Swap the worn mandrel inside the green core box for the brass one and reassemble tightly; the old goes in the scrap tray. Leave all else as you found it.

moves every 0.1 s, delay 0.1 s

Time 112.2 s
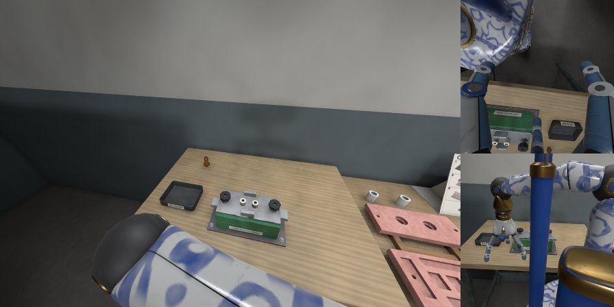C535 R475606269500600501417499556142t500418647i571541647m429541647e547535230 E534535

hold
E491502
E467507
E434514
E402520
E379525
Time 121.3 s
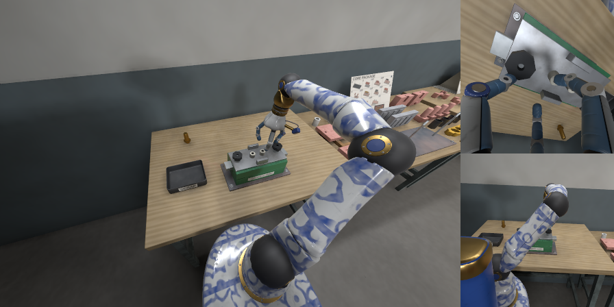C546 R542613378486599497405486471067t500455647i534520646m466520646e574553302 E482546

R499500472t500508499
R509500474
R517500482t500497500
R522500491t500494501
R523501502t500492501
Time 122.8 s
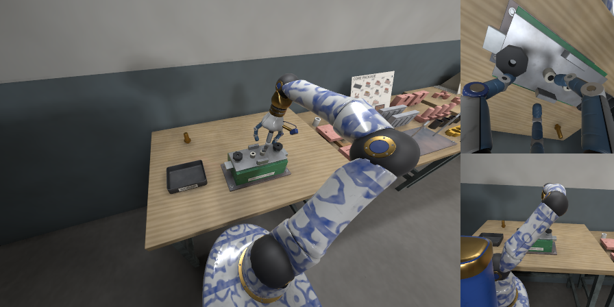C546 R540613375486599497406486469066t500456647i534520646m466520646e574552300 E482546

R514499473t500502500
R521501486t500497501
R523501495t500494501
R522500506t500491502
R518500517t500488502
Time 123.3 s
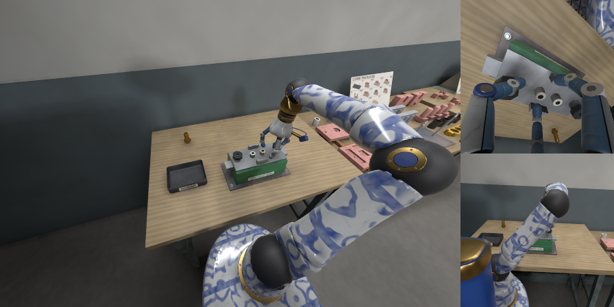C545 R547613367486599496405486471057t500470645i534520646m466520646e575550291 E482546

R507501526t500487502
R495501531t500489501
R485501523
R480499512t500502500
R478499502t500505500
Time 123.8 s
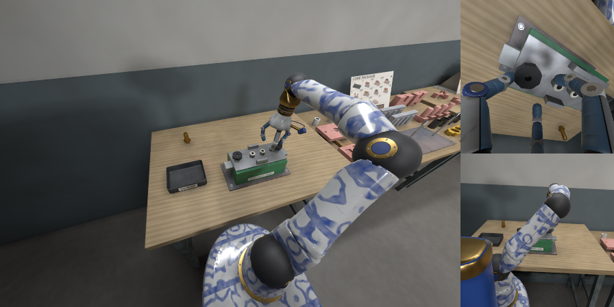C546 R547613378486599496405485472069t500451647i534520646m466520646e575554301 E482546

R479499492t500508500
R486500481t500510499
R495500473t500512499
R508500469t500509499
R518500478
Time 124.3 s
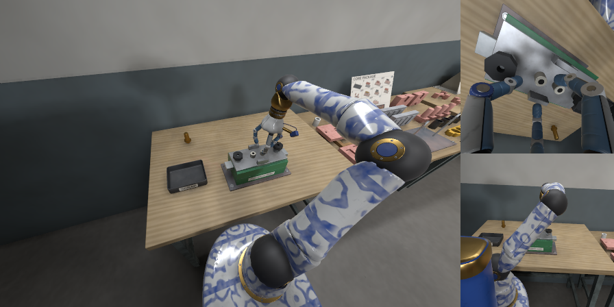C545 R540612371487599497406486469060t500466646i534520646m465520646e574551298 E482546

R522501490t500496501
R523500499t500493501
R520501511t500491502
R514501521t500488502
R503500528t500487502
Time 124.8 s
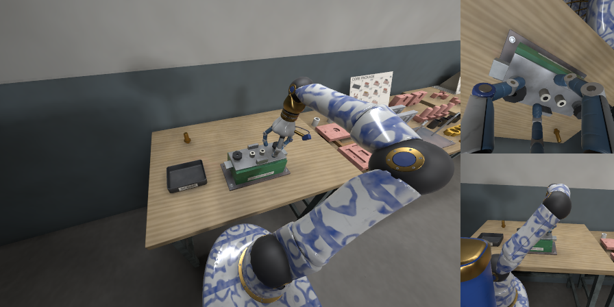C545 R550612369486599496405485472059t500467645i534520646m465520646e577551293 E482546

R490502530t500492501
R482500519
R479499509t500503500
R479500498t500506499
R481500488t500509499e493490490
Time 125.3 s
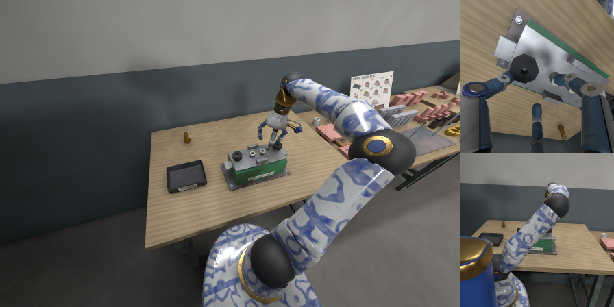C546 R544613378486599496405486471070t500451647i534520646m465520646e574554302 E482546

R489499478t500511499
R499499470t500512499
R513499472
R520501483
R522501495t500495501
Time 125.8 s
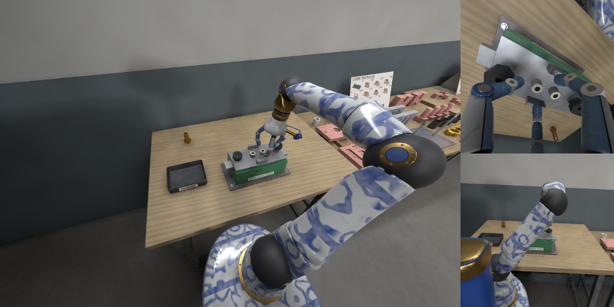C545 R542612368486599497406486470058t500468645i534520646m465520646e574549293 E482546

R522501504t500492502
R518501515t500489502
R511500525t500486503
R499500531t500485503
R486502527
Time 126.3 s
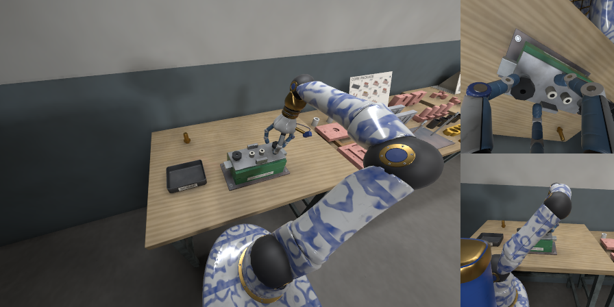C545 R551612373486599496405485473066t500456647i534520646m465520646e576552295 E482546

R480500514
R478500504t500504499
R480500494t500507499
R485500484t500508499
R494500476t500507499
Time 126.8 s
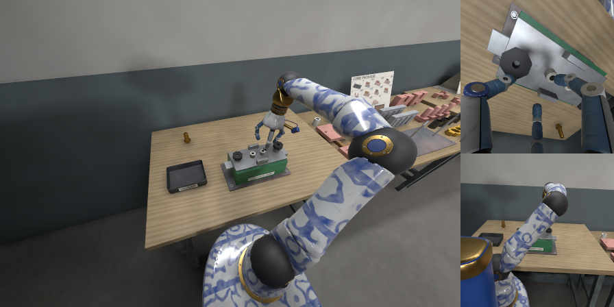C546 R541612377486599497405486470067t500454647i534520646m465520646e573553301 E482546

R505500471t500504500
R516501478
R521502487t500495501
R523501499t500493501
R521501509t500493501
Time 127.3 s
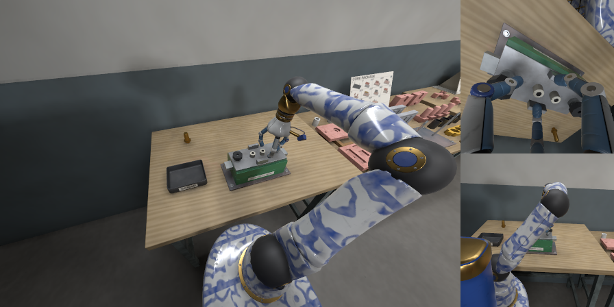C546 R544612367487599497405486471060t500465646i534520646m465520646e575549291 E482546

R514502518501500497500t500492501
R507503524502500493500t500493501
R507504518503499491500
R513503510503499491500
R511501503t500502500
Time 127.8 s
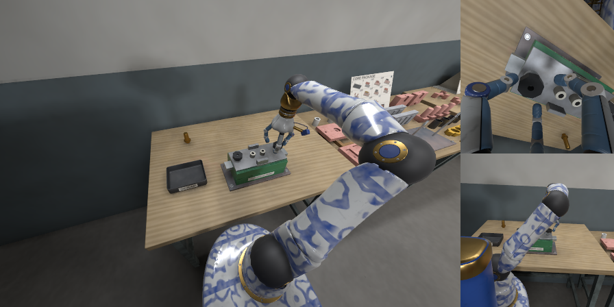C546 R553613375496600499404496471066t500456647i534520646m465520646e575551296 E482546

R503500502501500498500t500503500
R500500500t500503500
hold
Rt500503500i498499501m502499501
Rt500506500i496498501m504498501
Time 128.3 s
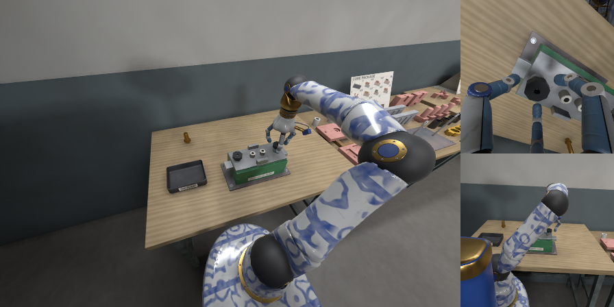C546 R555613376499600500404499471064t500460647i534520646m465520646e574551296 E482546

R500499500i496498500m504498500
Rt500506500i495497500m505497500
R500500500t500506500i495497500m505497500
Rt500506500m505497500
Rt500506500i495497500m505497500
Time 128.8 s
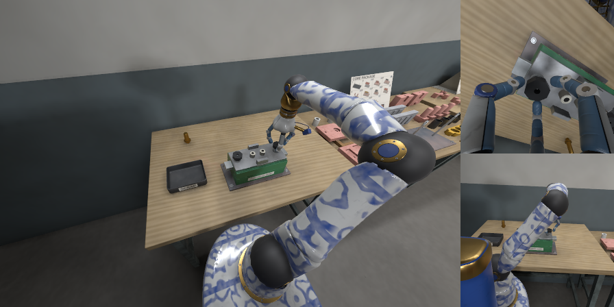C546 R555613376499600500404500471048t500469647i528516647m472516647e574551296 E482546

Rt500506500i495497500m505497500
R500500500t500506500i495497500m505497500
Rt500500499i495497500m501500500
Rt500504498i496498498m505497498
Rt500509497i491495496m510494496
Rt500510496i490494495m511494495
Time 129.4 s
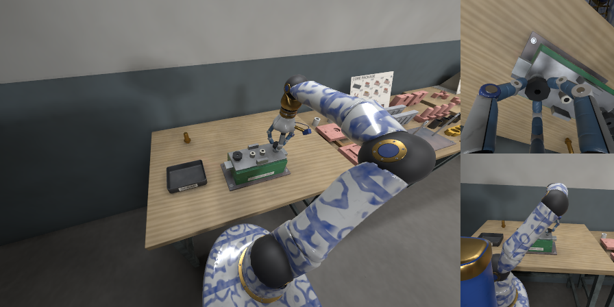C546 R555613376499600500404499471039t500473647i523513647m476514647e574551296 E482546

R500500500t500509497
hold
hold
R500491500
R500482499
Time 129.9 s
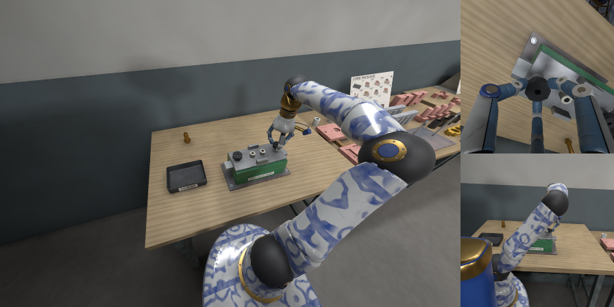C546 R555614376499600500404500471037t500474647i523513646m477513646e574551296 E482546

R502480493e493492492
R505484485
R510499469
R514516454
R516527448
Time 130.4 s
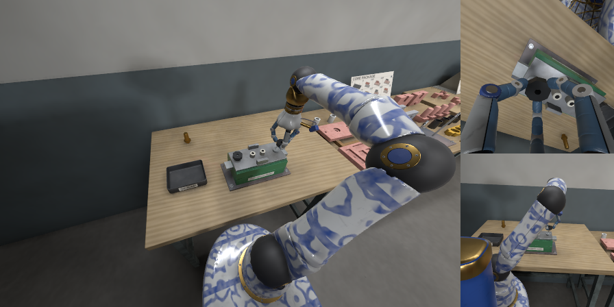C546 R557607368499600501404500471037t500474647i523513646m477513646e572546287 E482546

R515534452t500510496i488493495m511493495
R512543460t500512496i486492494m513492495
R509548469
R506546478
R504539485m514492494
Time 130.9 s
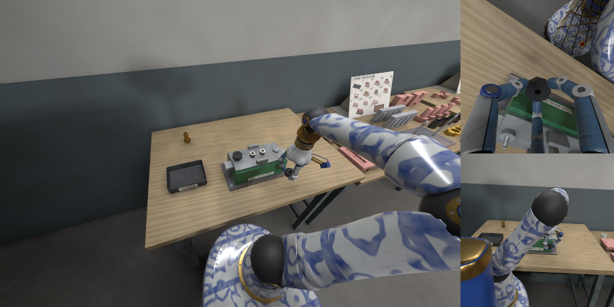C546 R564628345500600501404500471036t500475647i523514646m477513646e577547266 E482546

R502529492i486491494
R501520497
R500513499
R500508500
R500504500t500510497i488492495m511493496
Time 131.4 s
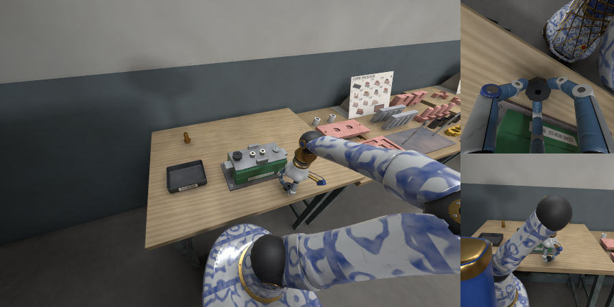C546 R565643340499600500404499471036t500475647i523514646m477514646e579549266 E482546

Rt500508497i490494496m509494496
Rt500509497i489493495m511493496
Rt500510496i487492494m512492495
Rt500508497i490494496m510494496
Rt500503499i497498499m503498499
R500500500t500499500i501500500m499500500
Rt500499500i501501500m499501500
Rt500498500i501501500m499501500
Rt500498500i502501500m498501500
R500497500t500493500i505503500m495503500
R500486501t500489500i509505500m491505500
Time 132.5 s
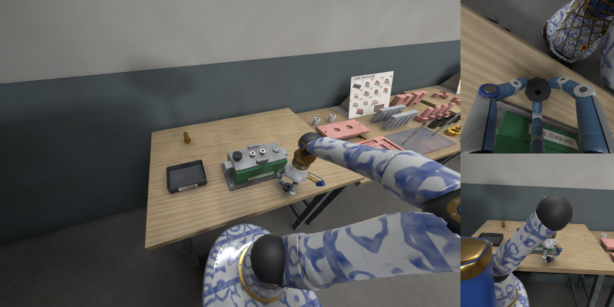C546 R565644340499600500404500471042t500472647i525515646m475515647e580550266 E482546

R498473501t500490500
R490463504e493494494
R482456507e490492499
R477452509e487490503
R473452510i501500500e485490507
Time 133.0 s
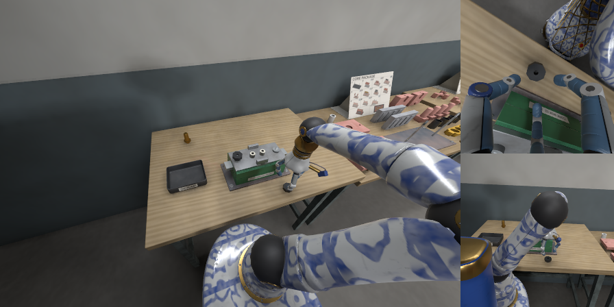C546 R561628342500600501404500471063t500460647i534520647m466520647e576547264 E482546

R466460513e482488514
R458471516e479487521
R451481518499501500500e475486525
R448489519
R448493520500500501500
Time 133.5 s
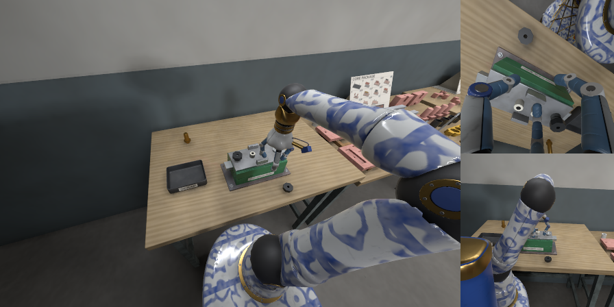C546 R541609350500600500404500471063t500460647i535520646m466520647e564540272 E482546

R447493520
R450494518
R456498516
R471509512
R485519507
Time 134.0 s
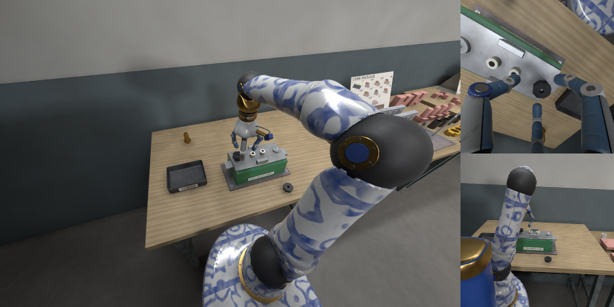C546 R514606360500600500404500471063t500460647i535520646m466520647e547535287 E482546

R494522503
R498518501
R500510500
hold
hold
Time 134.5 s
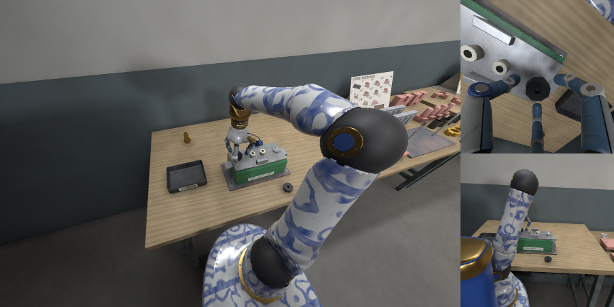C546 R509615362500600500404500471063t500460647i535520646m466520647e547536292 E482546

R500500500
hold
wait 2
R492499497499501504500
R484497496498501507500
R483496505497500508500
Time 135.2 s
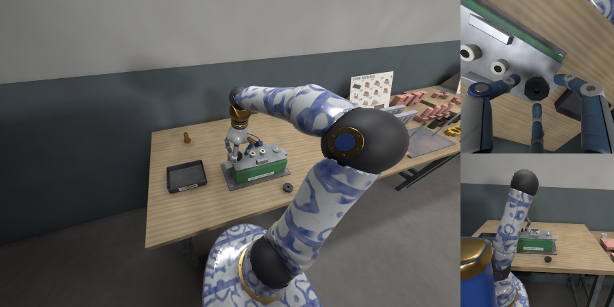C546 R508615362497600500404497472063t500460647i535520646m466520647e548537291 E482546

R482497513497499508500
R479499510498499506500t500506499
R477499500t500507499
R480499488t500509499
R487500479500501500500t500510498
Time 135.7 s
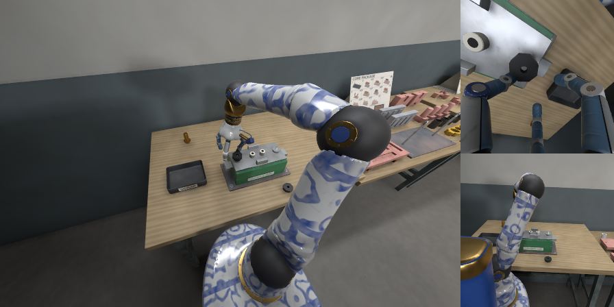C546 R497614365487599496405486471067t500454647i535520646m466520647e550540299 E482546

R498500472t500509498
R509499473
R517501483t500497501
R522501491t500494502e507498483
R523501502t500491502e507501494
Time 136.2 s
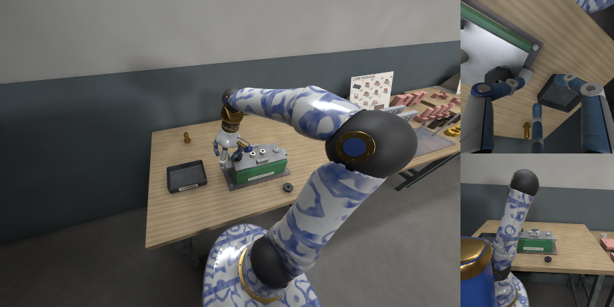C546 R497613354487599497405486472058t500469644i535520646m466520647e549536289 E482546

R520501513t500489503
R511500523t500487503
R501500530t500487503
R489502528t500495501
R482500517t500501500
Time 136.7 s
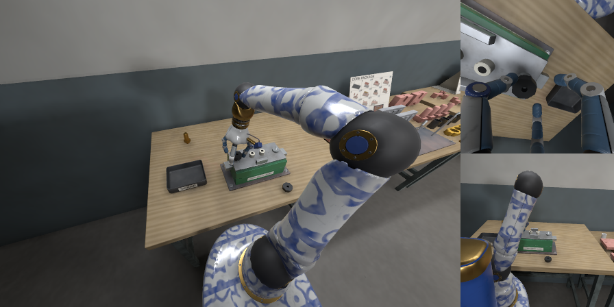C545 R505613359487599496405486474066t500456647i535520646m466520647e551538293 E482546

R479499506t500504499
R478500497t500507499
R483499485t500510499
R491499476t500512499
R502499469t500512499
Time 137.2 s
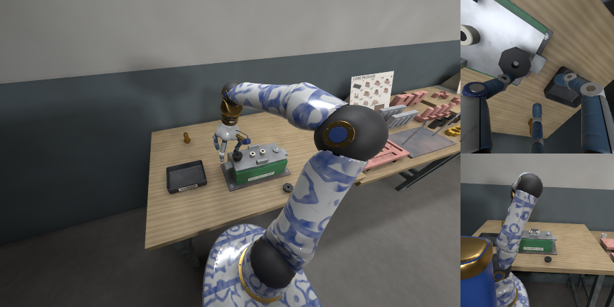C546 R495613363487599497405486471069t500452647i535520646m466520647e549539297 E482546

R514499471t500503499e497489468
R521501486t500497500e502495476
R523501496t500495501e508500488
R522501506t500492502
R517501517t500489503
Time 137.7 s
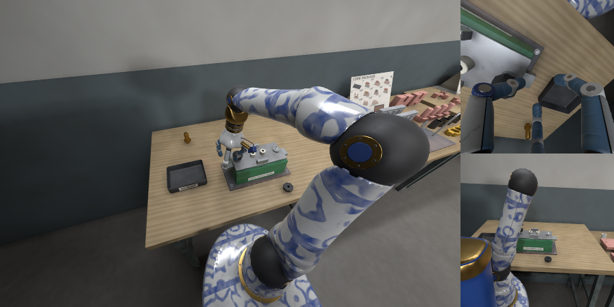C546 R499613354486599497405486472057t500470644i535520646m466520647e549536286 E482546

R508500526t500487503
R498500532t500486503
R485502525
R480500513t500501500
R478500502t500505499
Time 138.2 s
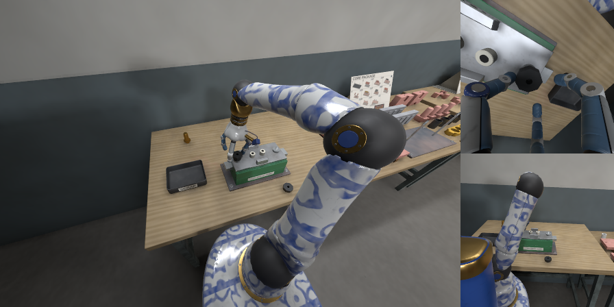C546 R502613363487599495405486473069t500452648i535520646m466520647e550539296 E482546

R479500492t500508499
R486499481t500510499
R494499473t500512499
R506499467t500512498e494489469
R518500474t500501500e497490469
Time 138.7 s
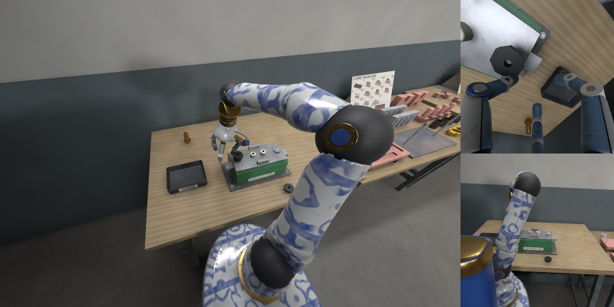C546 R494613359486599496406486469061t500464646i535520646m466520647e548537294 E482546

R522502490t500497501e505496481
R523501500t500494501
R520501511t500490502
R515500521t500488502
R504500528t500487503
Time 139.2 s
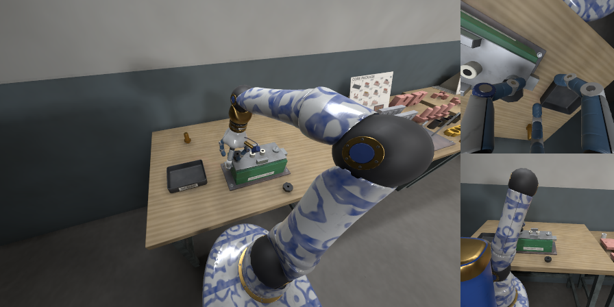C545 R503613355486599496405486472057t500469644i535520646m466520647e549536287 E482546

R492501532t500491502
R482501520
R479499508t500503500
R478500498t500506499
R481500488t500509499
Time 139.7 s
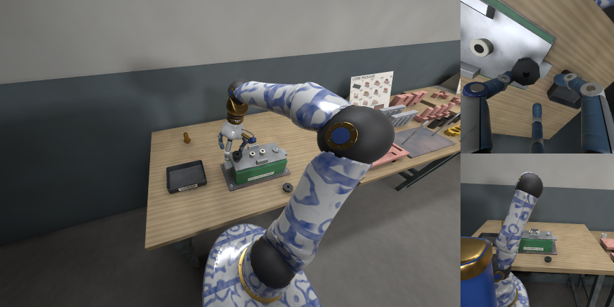C546 R499612365487599496405486472070t500450648i535520646m466520647e549539298 E482546

R489499478t500511499
R499499470t500512499e492489471
R512499468t500508499e493489467
R520501481t500498500e500493473
R522502495t500496501
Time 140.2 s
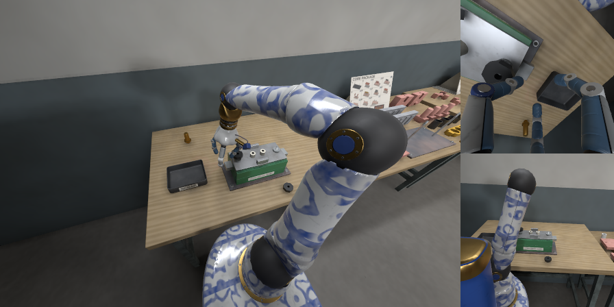C545 R495612356487599497405486470059t500467645i535520646m466520647e546535290 E482546

R523501504t500492502
R519501515t500489502
R512500525t500486503
R499500531t500485502
R487502529t500494501
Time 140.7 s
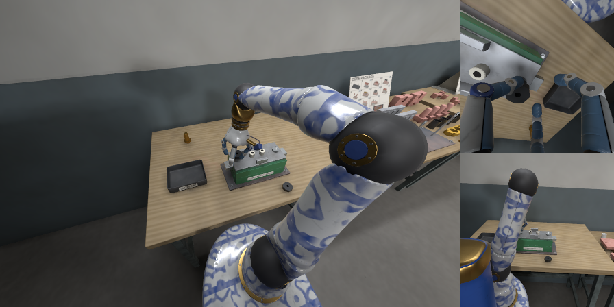C545 R505612358487599496405486474064t500459646i535520646m466520647e548536290 E482546

R481500515t500501500
R478499504t500504500
R480500493t500506500
R484500484t500509499
R493500475t500510499e490490477
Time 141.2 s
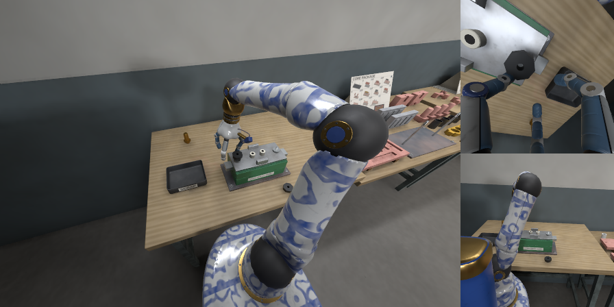C546 R496612364487599496405486472069t500451647i535520646m466520647e547539297 E482546

R503502469t500511499
R515502475
R522502487
R523501499t500495501
R521500508t500493501
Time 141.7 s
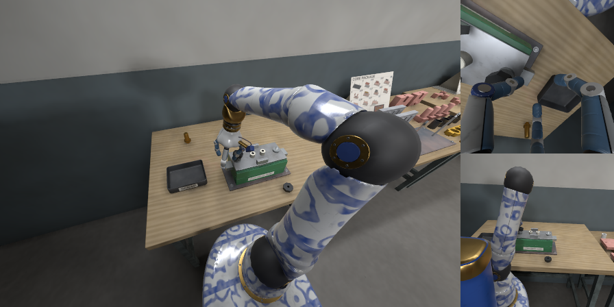C545 R497612354487599497405486471059t500467645i535520646m466520647e545534285 E482546

R514502518501500497500t500493501
R507503524503500493500t500492502
R507504521503499491500t500495501
R512503510503499491500
R511501503t500502500
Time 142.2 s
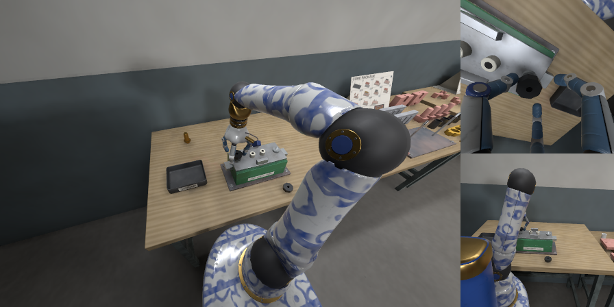C546 R505613360493600498404493472066t500457647i535520646m466520647e545536290 E482546

Rt500503500
R501500501
hold
Rt500504499i498499500m502499500
Rt500506499i496498500m504498500
R500499500i496498500m504498500
